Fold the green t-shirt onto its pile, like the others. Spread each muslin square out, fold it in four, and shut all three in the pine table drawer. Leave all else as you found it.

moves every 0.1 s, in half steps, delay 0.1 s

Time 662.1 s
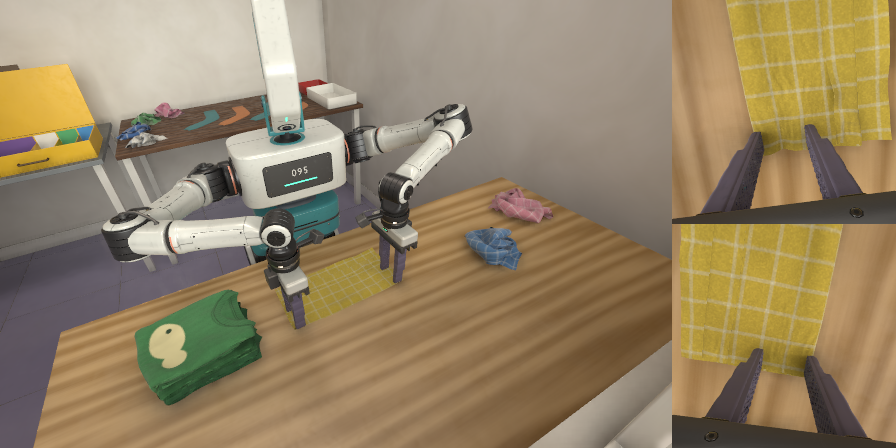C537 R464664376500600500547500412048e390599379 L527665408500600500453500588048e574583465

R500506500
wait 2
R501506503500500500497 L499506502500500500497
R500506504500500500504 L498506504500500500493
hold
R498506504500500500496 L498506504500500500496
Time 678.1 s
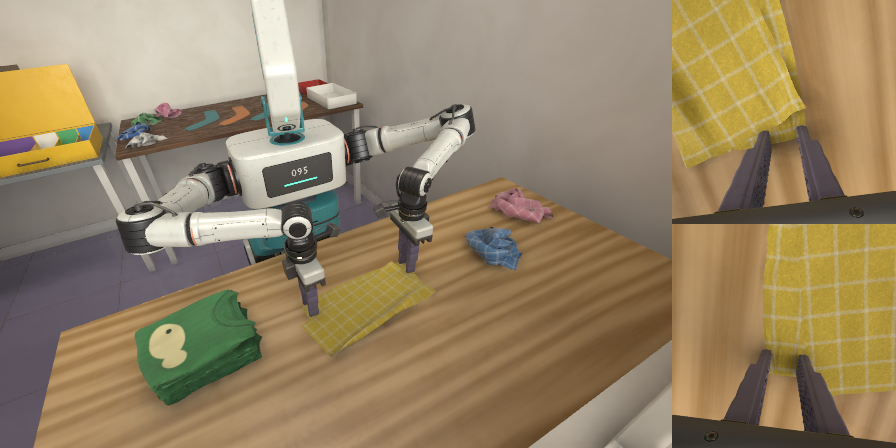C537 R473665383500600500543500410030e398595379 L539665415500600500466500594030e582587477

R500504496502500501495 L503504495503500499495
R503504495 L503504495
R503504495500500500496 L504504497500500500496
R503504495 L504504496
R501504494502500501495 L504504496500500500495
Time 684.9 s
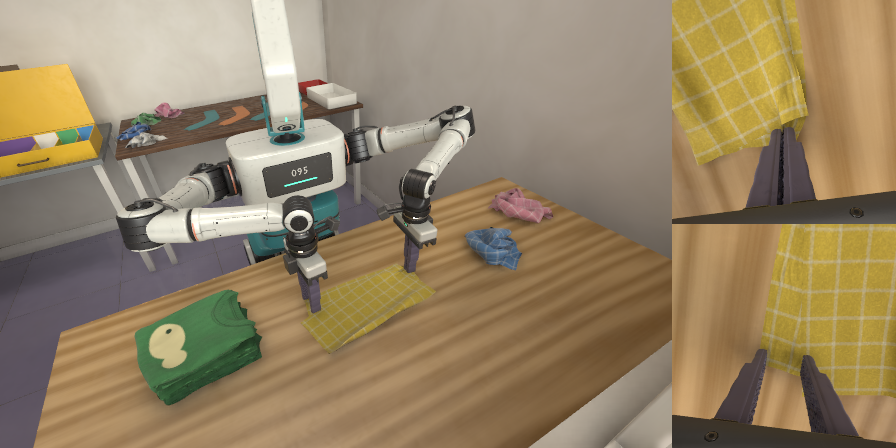C537 R474663385500600499548499412039e399593379 L541665412500600499466500594002e581587475

R500512500
R500510500
R501506498
hold
hold
R501504498500500500497
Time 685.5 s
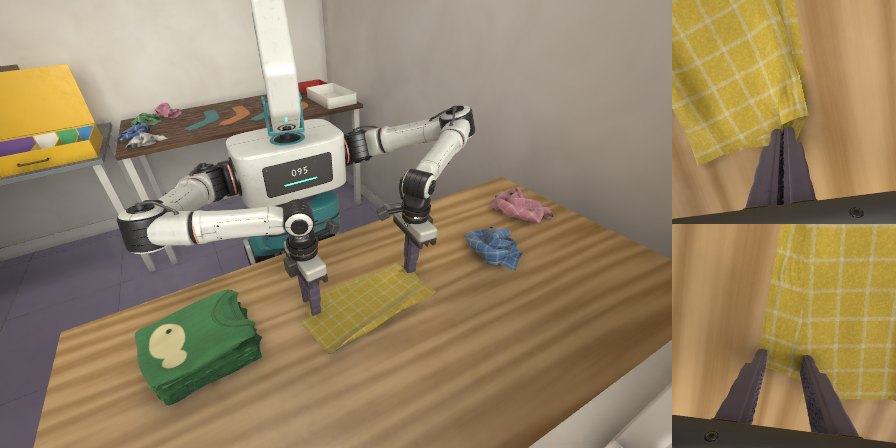C537 R474665385500600499548499412039e399595379 L541665412500600499466501594002e581587475

R502504496500500500493
hold
R503504495500500500490
hold
R501504494
hold
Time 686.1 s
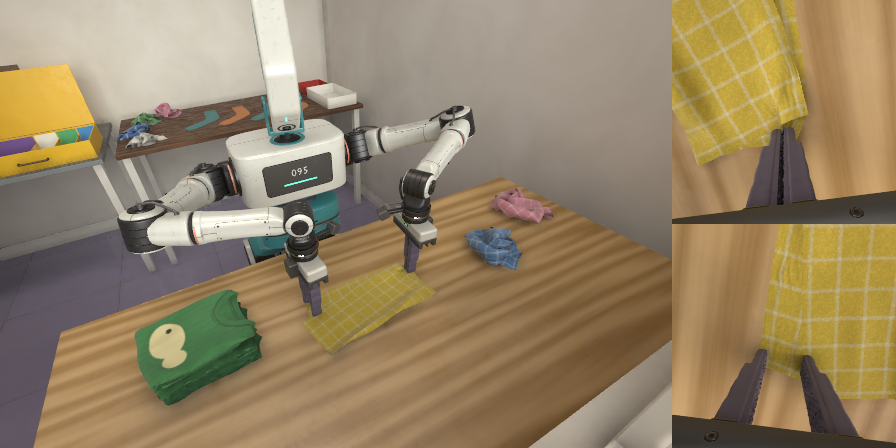C537 R474665384500600499548499412039e399595379 L541665412500600499466501594002e581587475

R502504496
R501504498500500500496
hold
hold
hold
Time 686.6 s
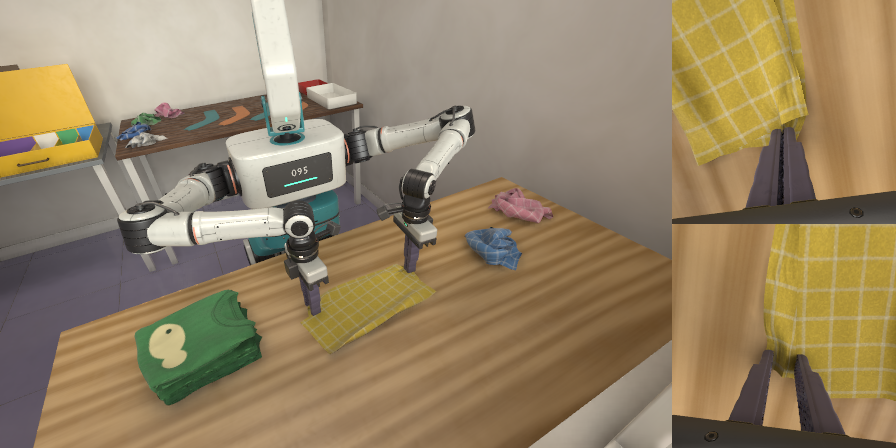C537 R475665383501600499548498412025e399595379 L541665412500600499466500594002e581587475

hold
R501504498502500501496
R502504496502500501492
R501504494
R500504496500500500496
R503504495
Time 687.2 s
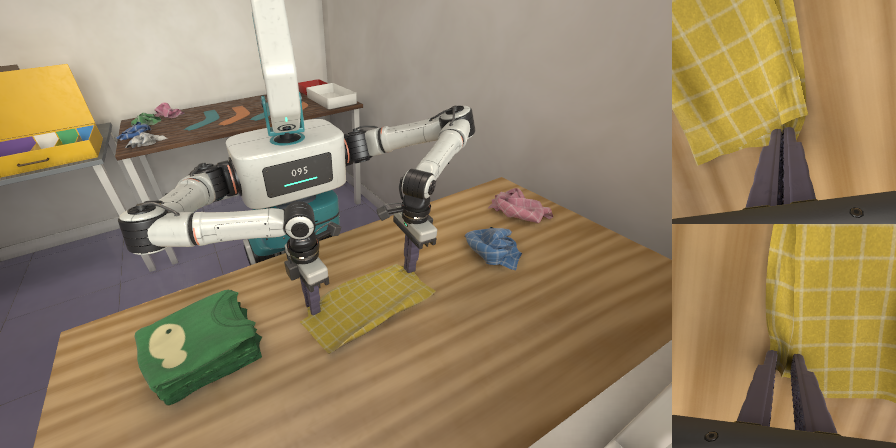C537 R475665382501600499548499412013e399595379 L541665412500600499466501594002e581587475

R502504496499500502493
R502502492499500502494
R502502492500500500495
hold
hold
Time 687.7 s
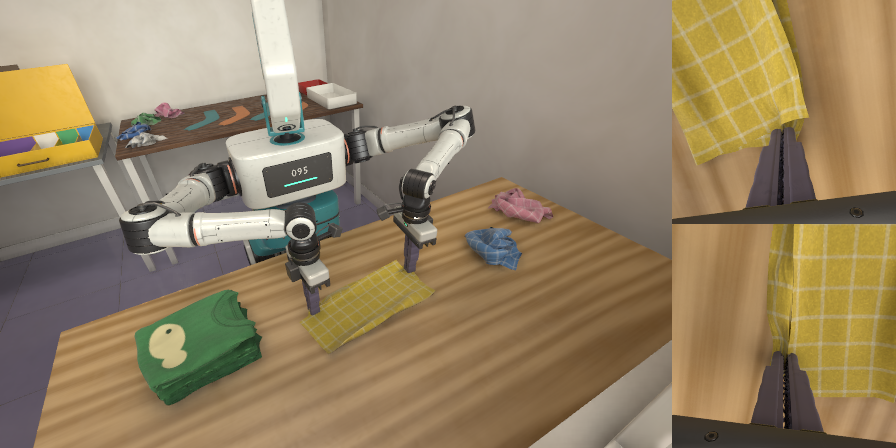C537 R475665381500600499548499412004e400595379 L541665412500600499466500594002e581587475

R501502498
hold
hold
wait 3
R501486498498502499500 L501488498499500497500
R502468496496502498500 L502470496496498498500
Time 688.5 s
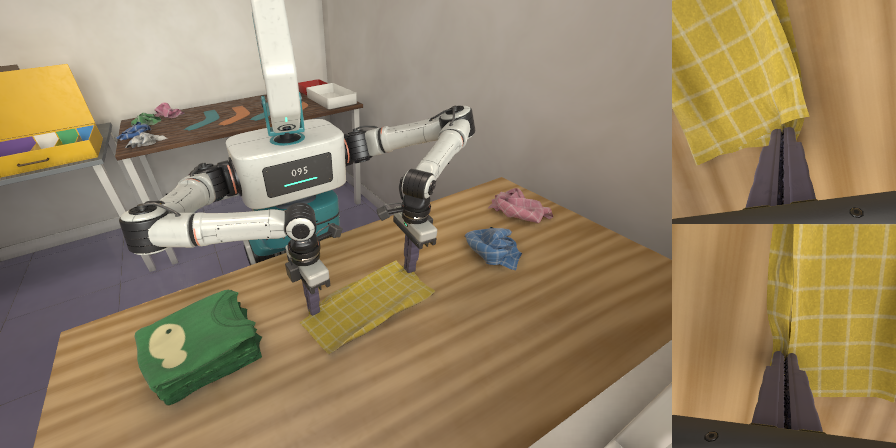C537 R475665381501600499548499412002e400595379 L541665412500600499466500594002e581587475

R500452496495504497500 L503454495493498496500
R498446495493504496500 L504446493491496495500e495472515
R498438495490504497500 L500438491489496495500e494468517
R496430494488506496500 L500430491489496495500e494470517
R495426493486506493500 L501424489485496495500e493470519
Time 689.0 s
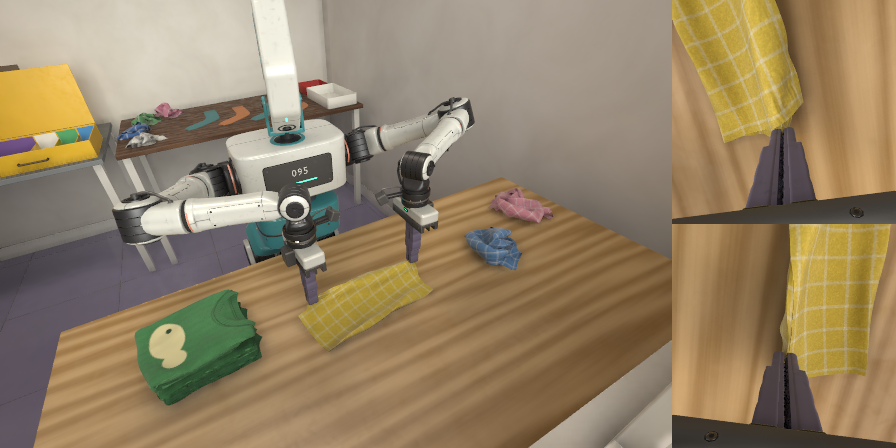C537 R475652379503600493545492411002e398589380 L541653411503600492464508593002e580581479

R494422490484504492500 L498422486483498494500
R493420487481502493500e479458519 L495420484482498491500
R490418488481502493500e478456522 L493418483480496490500
R488418487480504490500 L490416484479496492500
R488418487480504490500 L489416486479498492500
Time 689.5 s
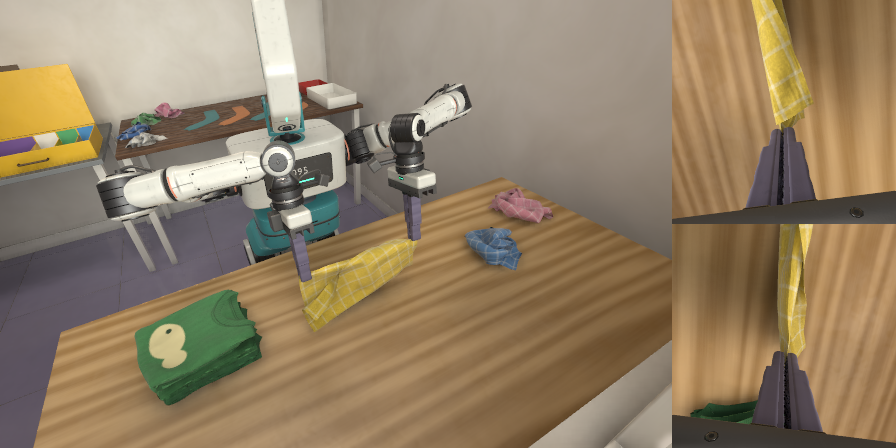C537 R474631377510597477541475412002e393578385 L540631407510597477462526589002e577573483

R487418491481502493500 L488420489481498493500
R485420495483500494500 L488422494484500492500
R486426497485500495500 L486424497486500493500e480468512
R484432501485500495500 L485430499486500493500e481468515
R485438504487500495500 L484438501488500494500e483474512
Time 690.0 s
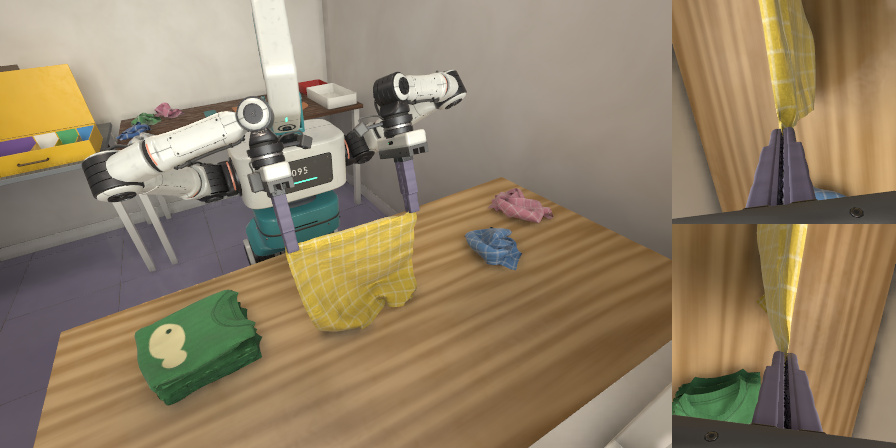C537 R470609375517591461537458417002e387570391 L537609404517591461463543583002e573565486

R485444504489500495500 L486446502489500495500e486480511
R487454503491500495500 L488454501490500497500
R490464502493500496500 L490462502492500498500
R495480502 L495480502495500497500
R498494499498500499500
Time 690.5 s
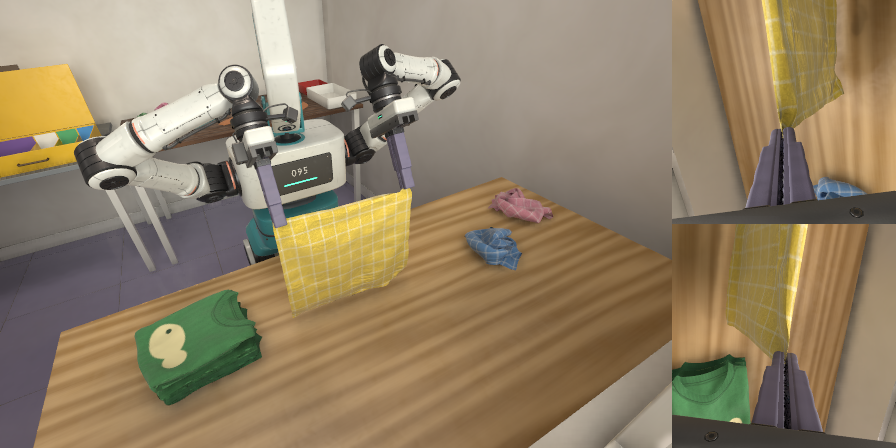C537 R466595376521585452535448422002e384566395 L533595405521585452465552578002e569560489

L500500500
hold
hold
hold
hold
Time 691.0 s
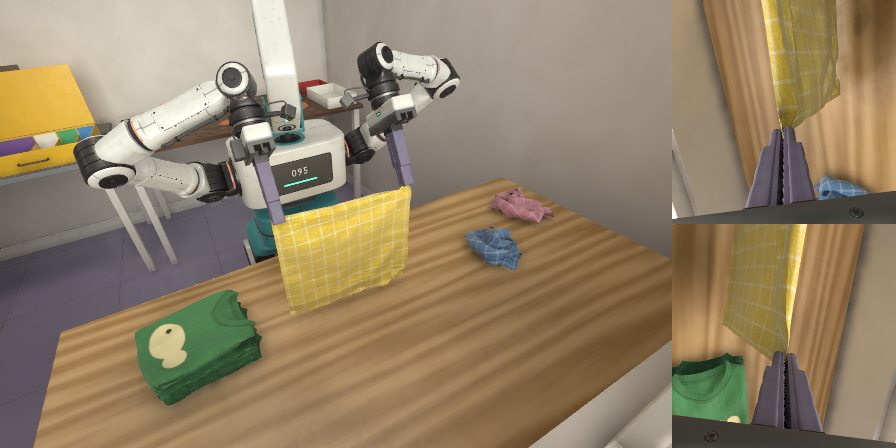C537 R466594376521585452534447422002e383565395 L533594405521585451466553577002e569559489

hold
hold
hold
hold
hold
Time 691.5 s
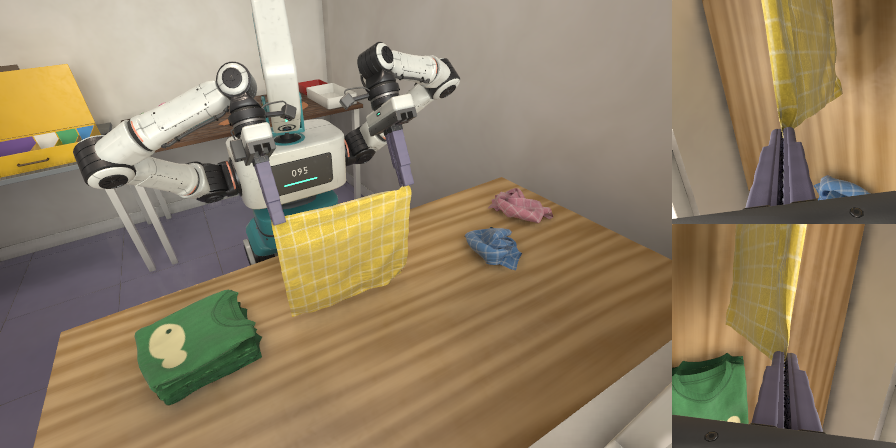C537 R466594376521585452534447422002e383565395 L533594405521585451466553577002e569559489

hold
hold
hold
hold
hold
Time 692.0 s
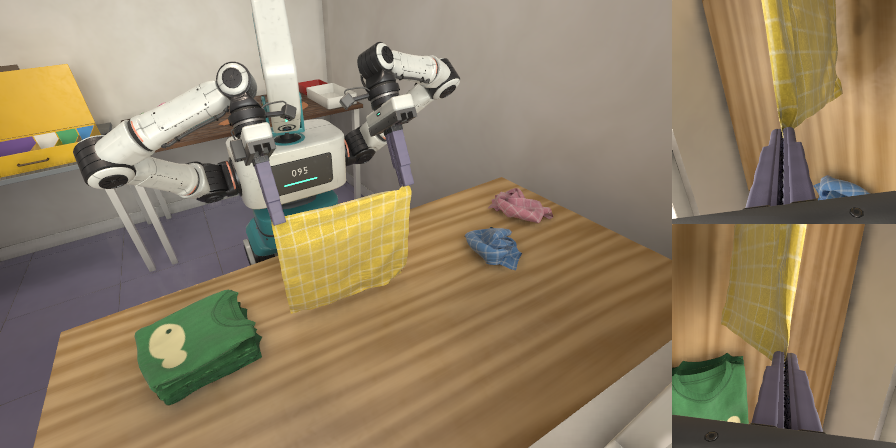C537 R466594376521585452534447422002e383565395 L533594405521585451466553577002e569559489

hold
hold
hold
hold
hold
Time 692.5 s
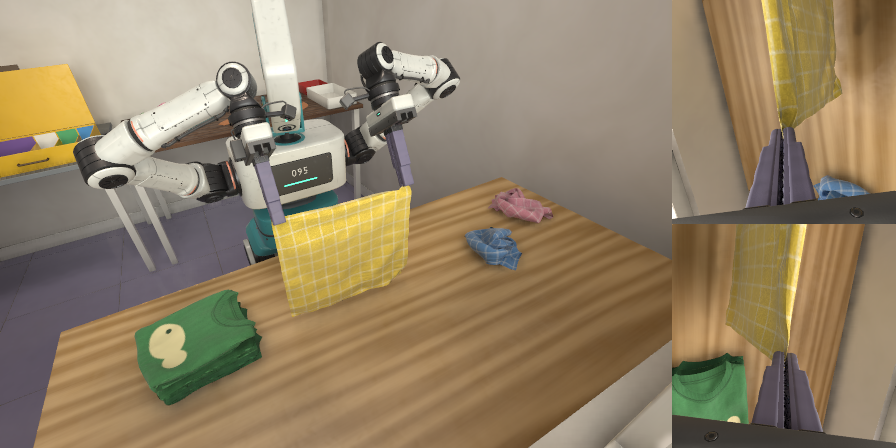C537 R466594376521585452534447422002e383565395 L533594405521585451466553577002e569559489

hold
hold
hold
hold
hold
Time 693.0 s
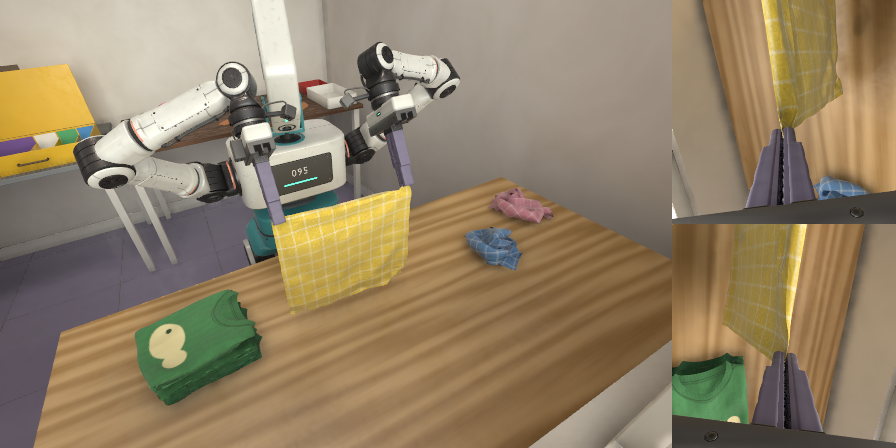C537 R466594376521585452534447422002e383565395 L533594405521585451466553577002e569559489

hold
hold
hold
R506516488 L506516488
R512532472 L514532473
R516540463 L519540463
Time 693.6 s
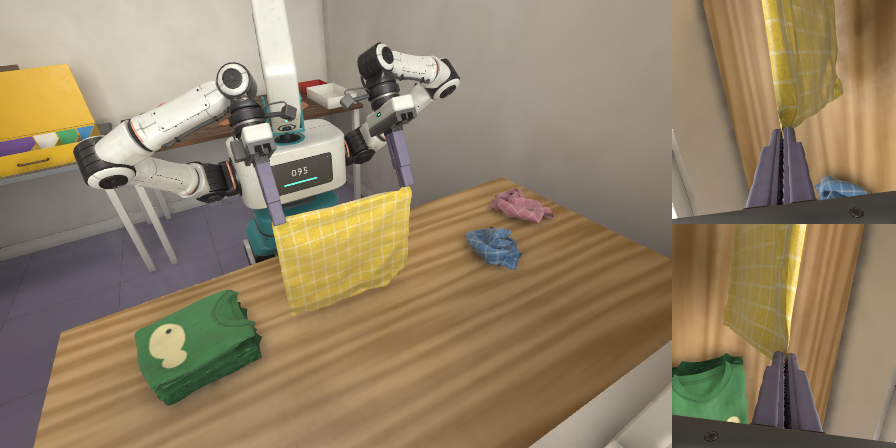C537 R466595375521585452534447422002e384566394 L533595404521585451466553577002e569560488

R517540462 L518540460502500501500
R519540458500500500500 L517540457
R520542452502500501500e512516486 L520542452
R521544450 L523544451502500501500
R524546449502500501500 L524546449
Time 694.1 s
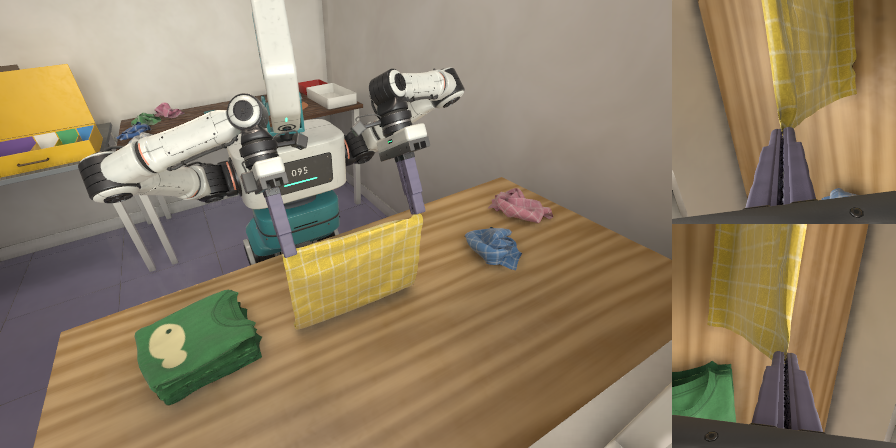C537 R471606363521586453535449422002e386571390 L538606393521585452466552578002e571564481

R524548449 L524548447502500501500e499516470
R523548446502500501500 L524548447502500501500e497516470
R523548446502500501500 L523546446502500501500e497520467
R523550446502500501500 L524548447502500501500e496522464
R522548448502500501500 L524548449502500501500
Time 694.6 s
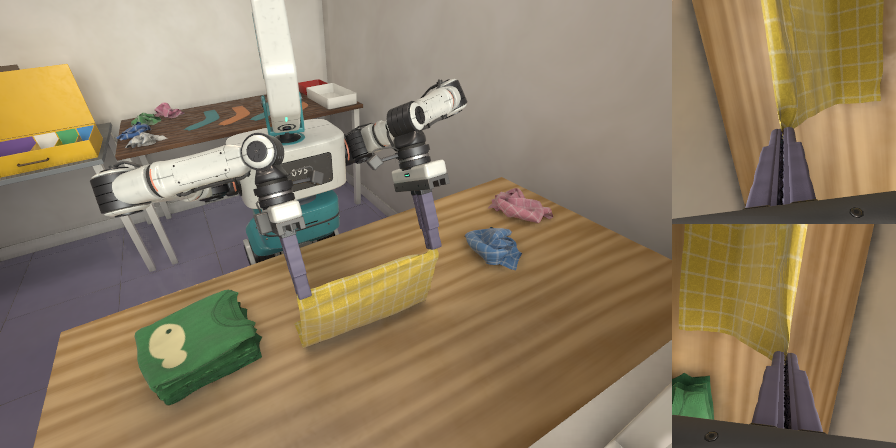C537 R478620349519587455535451420002e392578385 L545619378520587455465549580002e570569472

R521546450502500501500 L523546451502500501500
R522546453503500499500 L522546453502500501500
R520544456503500499500 L518544455502500501500
R516540459502500501500 L519540458502500501500
R517536462502500501500 L518536460502500501500
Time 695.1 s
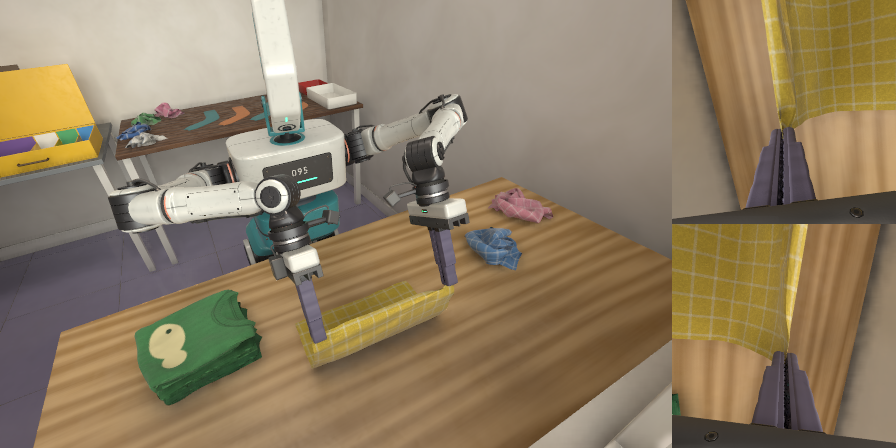C537 R483633336519589458536454419002e399585382 L550632365519589458464546581002e568576462

R516532463502500501500 L516532463502500501500
R514526469502500501500 L514526469502500501500
R507514481 L509514482
L503504495
R500500500
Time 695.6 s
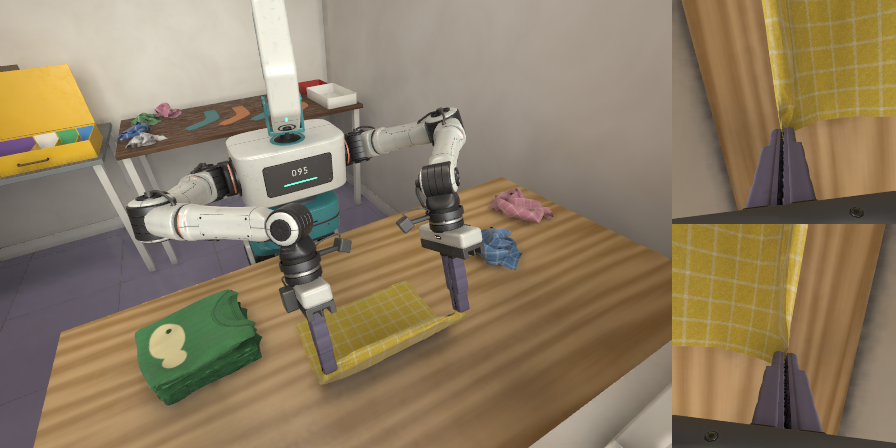C537 R487640327518590460536456418002e405589380 L554640356518590460464544582002e566581455

hold
hold
hold
R493500514507500504500 L495500515505500503500
R486500529512500506500 L488500528512500506500
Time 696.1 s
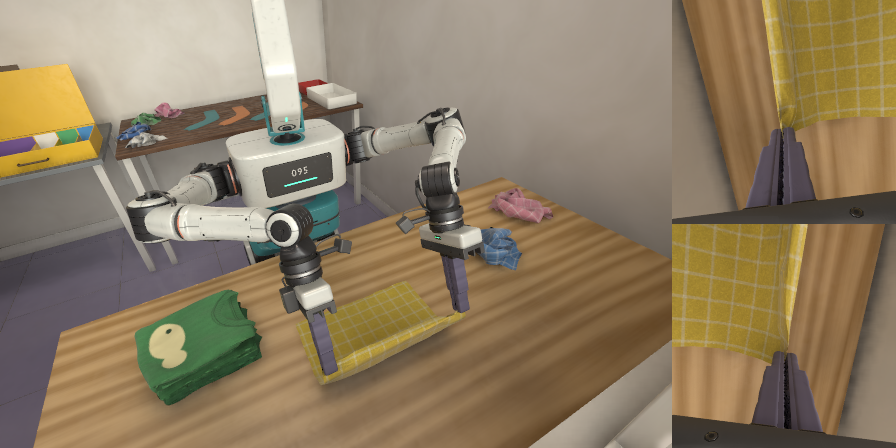C537 R487640327517590460536457418002e405589380 L554640357518590460464544582002e566581455

R483500538516500508500 L484502537517500506500
R480502544518500509500 L481504542521500508500
R480504548524500510500 L480506548524500510500
R478508552528500512500 L479508550528500512500
R476516551531500514500 L478514552531500514500
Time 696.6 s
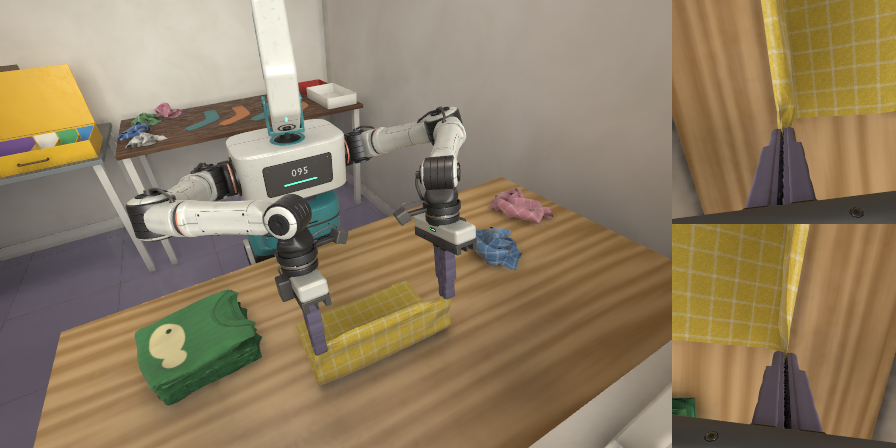C537 R482641339510597477539475411002e405588380 L549641368510597477461525589002e566581455

R476522551532502516500 L476520551533500514500
R476524551532500516500 L477524549533500514500e486510479
R478526547531500514500 L479528546531500514500e486512479
R480530544531500514500 L481532542531500514500
R485534539529500513500 L483534538529500513500
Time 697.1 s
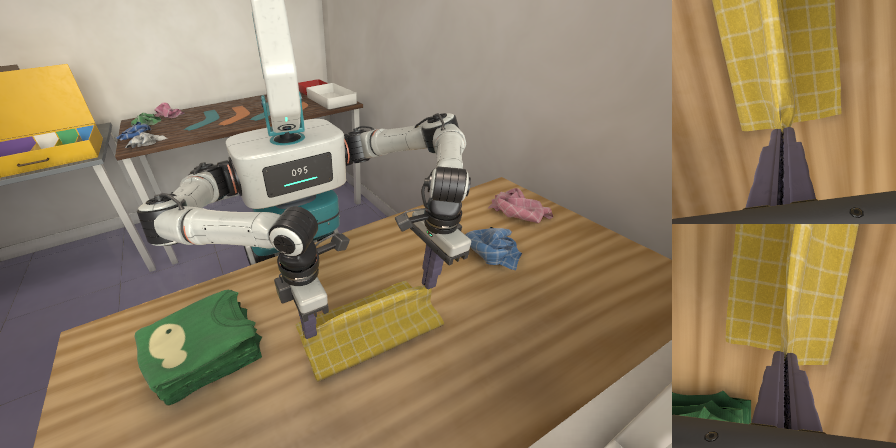C537 R476647352497600506540507409002e410591380 L543647381497600506460493591002e563584451

R486536531525500513500 L487536534524500510500
R486536527520500510500 L488536528521500508500
R489534521516500508500 L492534521517500506500
R492530516512500506500 L492530516513500505500
R495518509 L495518509
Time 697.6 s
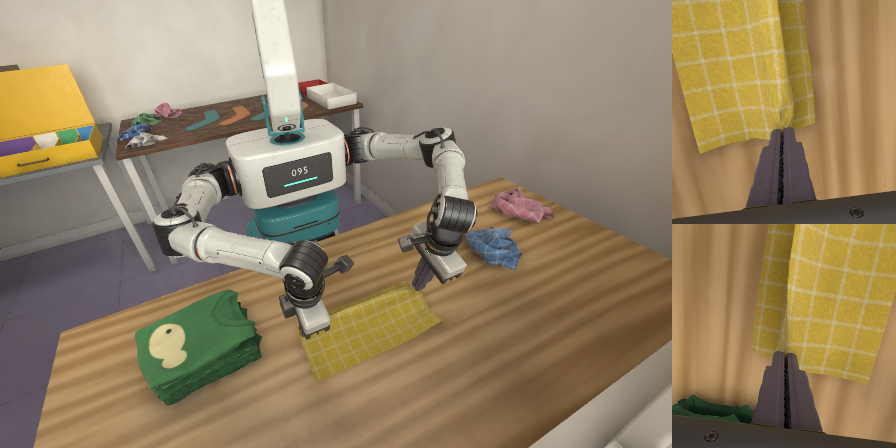C537 R472657360488596527538529412002e415598379 L540657389488596526461471588002e560591445

R499506502502500501500 L499506502502500501500
R500500500
hold
hold
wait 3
R500502500505500503500 L502502501505500503500
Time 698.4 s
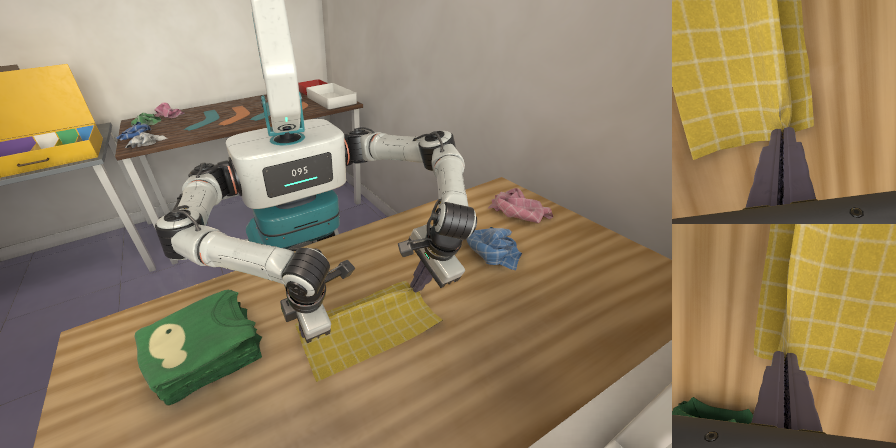C537 R472658361487595528538531413002e416599379 L540658389488595528462469587002e560593445

R499504502510500503500 L500504500509500505500
R499510502511500505500e524502505 L500508500512500504500
R499510502511500505500e530500506 L500508500512500504500
R499508502511500505500e527500509 L499510502511500505500
R499512502507500504500 L499514502509500505500
